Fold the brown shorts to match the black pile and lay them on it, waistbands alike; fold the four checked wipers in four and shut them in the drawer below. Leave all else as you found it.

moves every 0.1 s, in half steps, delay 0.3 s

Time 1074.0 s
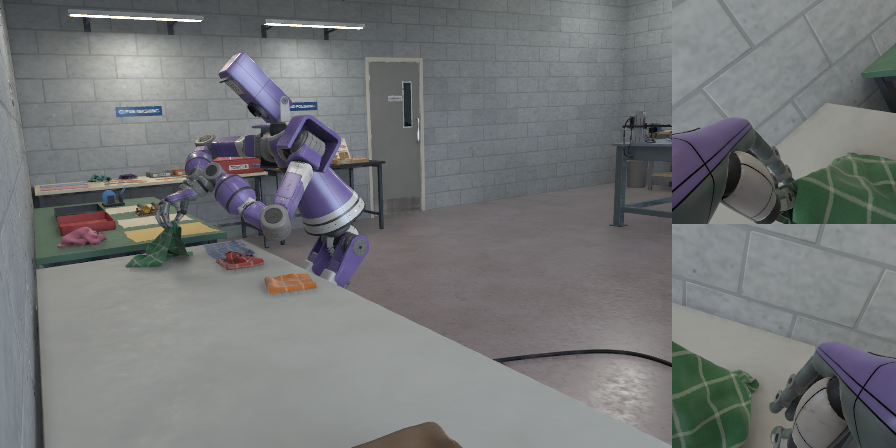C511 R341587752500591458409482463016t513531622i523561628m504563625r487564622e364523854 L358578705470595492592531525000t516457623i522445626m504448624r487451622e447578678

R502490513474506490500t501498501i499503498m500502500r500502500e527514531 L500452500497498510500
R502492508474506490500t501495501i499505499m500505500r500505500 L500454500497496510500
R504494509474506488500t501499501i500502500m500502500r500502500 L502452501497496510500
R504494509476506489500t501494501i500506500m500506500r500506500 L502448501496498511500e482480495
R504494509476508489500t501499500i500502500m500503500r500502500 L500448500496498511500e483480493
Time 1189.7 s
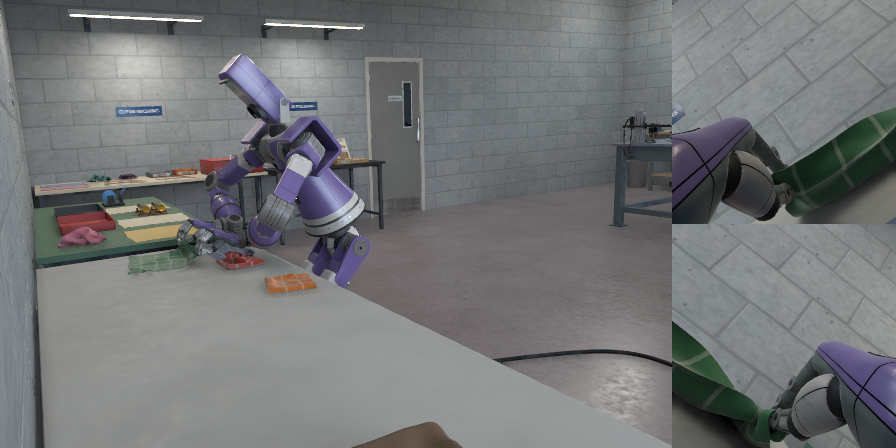C511 R349606756429559461451419467000t519544625i521553627m506544623r487547622e369562844 L378607707429559461554581524000t516450621i522443626m503449623r488451622e450569666

Rt496478501i500516499m499517502r501509499
Rt499489501i500508499r500507499
Rt500498501i500502500
Rt501501500i500499500
hold
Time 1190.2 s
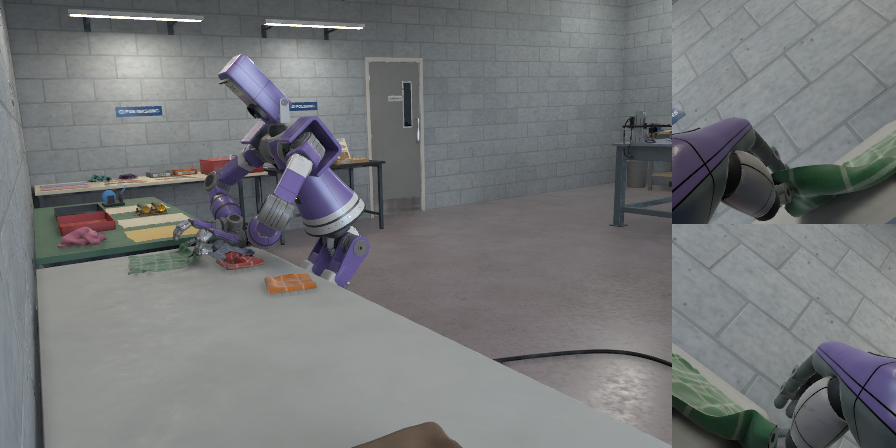C511 R349606756429559462451419467031t514523624i521570625m504567625r487567622e369562844 L378607707429559461554581524000t516450621i522443626m503449623r488451622e451569666

hold
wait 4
R509500505
R518500512t500499500i500501500m500501500r500501500
R526500519
R530498523t500499500i500501500m500501500r500501500
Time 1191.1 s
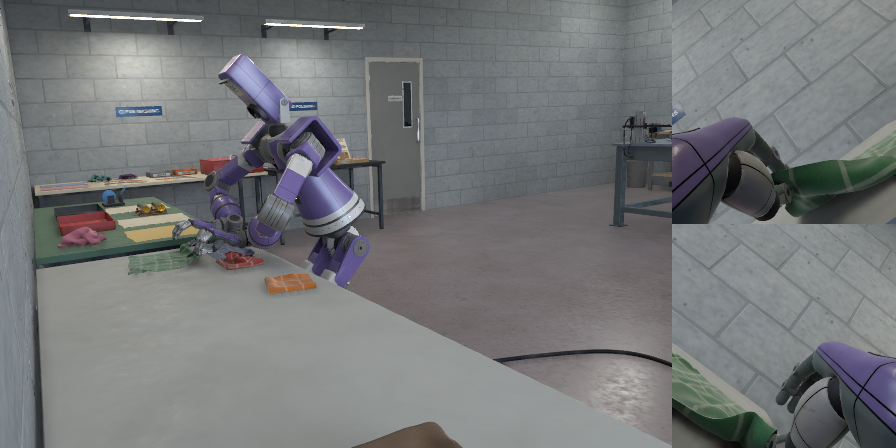C511 R350606756429559461451419467032t515523624i521570625m504570625r487571621e370563844 L378607707429559461554581524000t516450621i522443626m503449623r488451622e451569666

R525494521501500498500t500498500i500502500m500502500r500502500
R513490514502498496500t500499500i500501500m500501500
R500478509504496489500t500496500i500504500m500504500r500504500
R488460505507494483500t500499500i500501500m500501500r500501500
R482450499509492480500t500495500i500505500m500505500r500504500
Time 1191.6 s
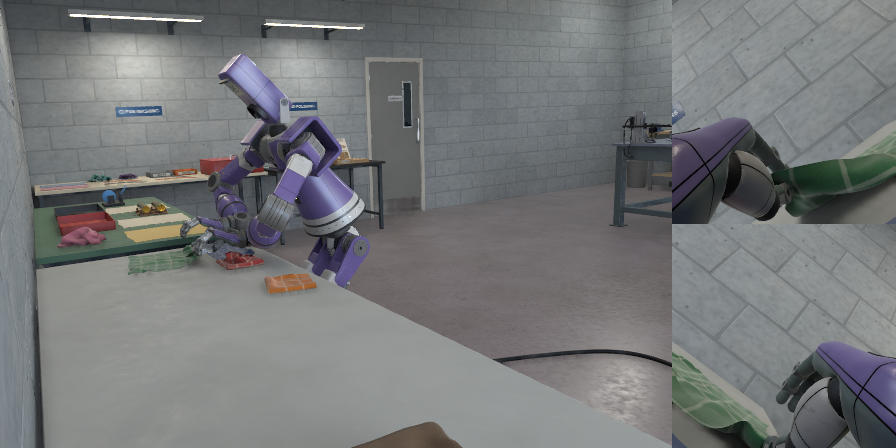C511 R356605761430560462450420466036t515522624i521572625m504572625r487573621e372562849 L378607707429559461554581524000t516450621i522443626m503449623r488451622e451569666

R481452497508492477500t500499500i500501500m500501500r500501500e492438532
R481462494510494478500t500494500i500506500m500506500r500506500e491446520
R477474492514496478500t500499500i500501500m500501500r500501500e490456510
R475482487515498476500t500494500i500505500m500505500r500505500
R473486483515498476500t500499500i500501500m501500500r501500500 L500500500
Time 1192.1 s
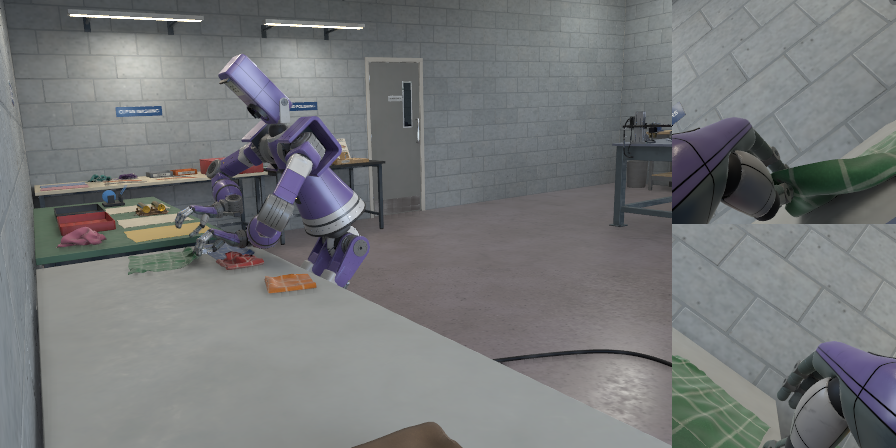C511 R352594761445575463438434457045t515517624i521577625m504577625r487577621e370548856 L378607707429559461554581524000t516450621i522443626m503449623r488451622e451569666

R470488479517498477500t500494500i500505500m500506500r500506500
R468490476517498477500t500499500i500501500m500501500r500501500
R469490474516498479500t500494500i500505500m500505500r500506500
R469492474514498478500t500499500i500501500m500501500r500501500
R473496478512498482500t500494500i500506500m500506500r500506500
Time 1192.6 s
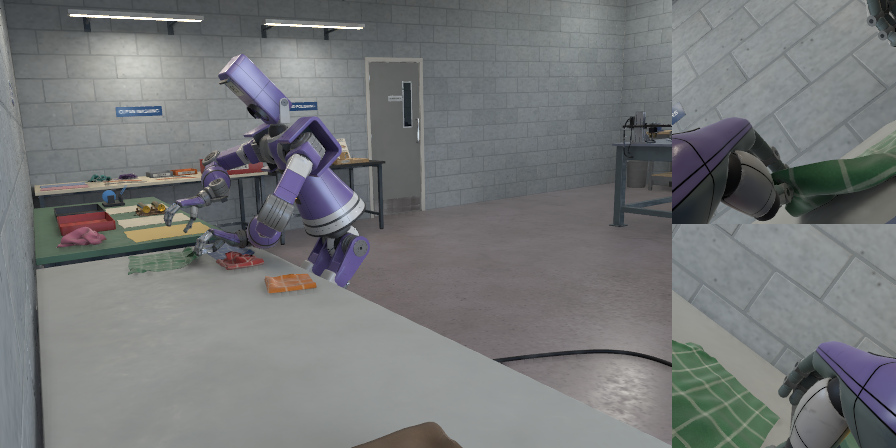C511 R345591757464590475427456447056t515511624i521582625m504583626r487583622e366540854 L378607707429559461554581524000t516450621i522443626m503449623r488451622e450569666

R478498481509498487500t500494500i500506500m500507500r500506500
R489498487504500493500
R496498495e494490490
Ri500501500e497492496
hold
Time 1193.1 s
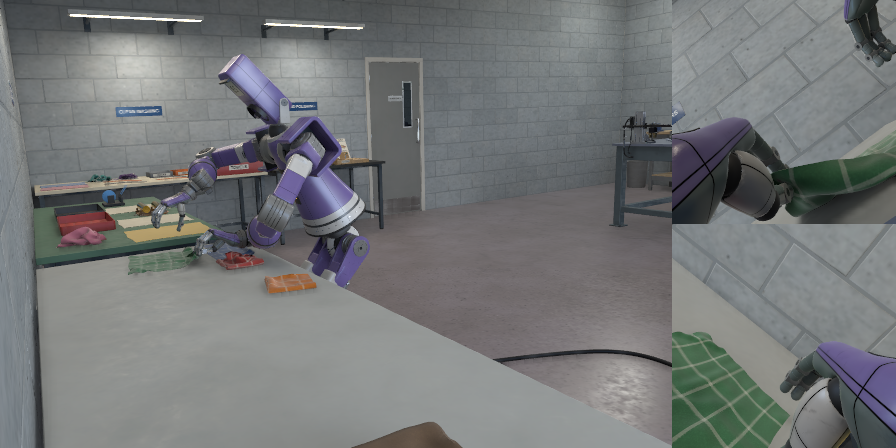C511 R340590751477596483423472443071t514504624i521590626m504590626r487590622e361536848 L378607707429559461554581524000t516450621i522443626m503449623r488451622e450569666

hold
R505502496503498499500
R511502488505494496500
R519504478508488490500
R527508471510486490500
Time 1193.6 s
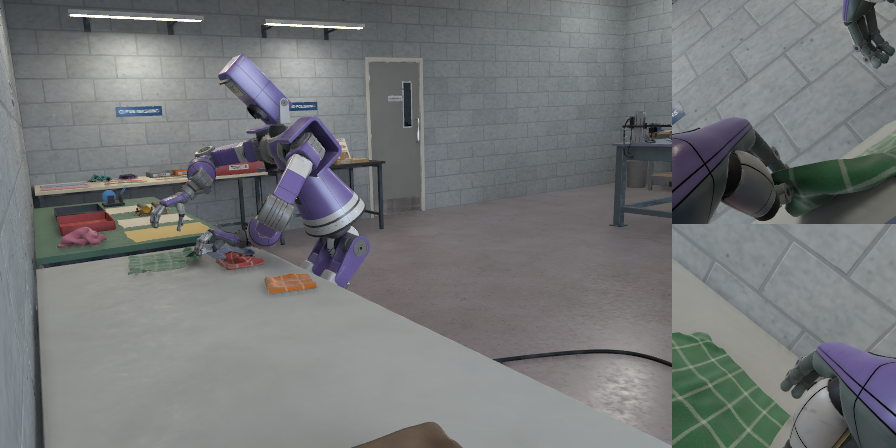C511 R340590751478596484423472442072t515503624i521590626m504591625r487591622e360535847 L378607707429559461554581524000t516450621i522443626m503449623r488451622e450569666

R532514467513484489500
R534516464514482487500
R534520464513480484500
R534522466513480484500
R533524465514482487500e484492450
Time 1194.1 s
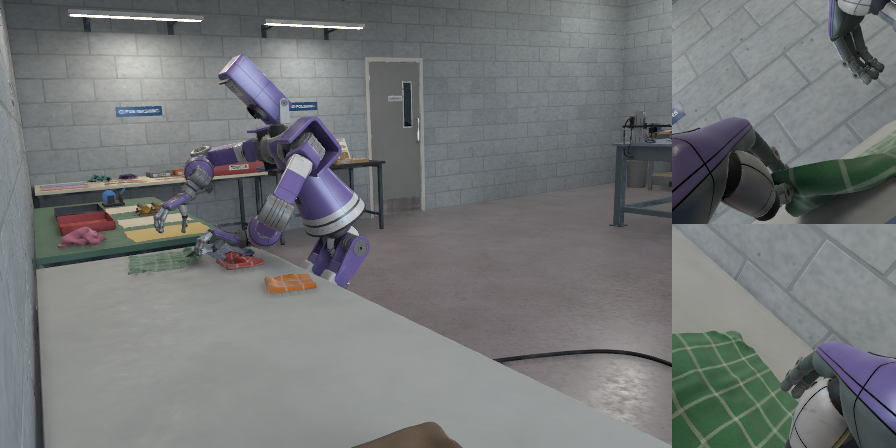C511 R347593743489599492430486430072t515503624i521590626m504591625r487591622e356534838 L378607707429559461554581524000t516450621i522443626m503449623r488451622e450569666

R534526464514484487500
R532530463516488488500
R532534463516490488500
R530538471515492490500
R523538487511494492500
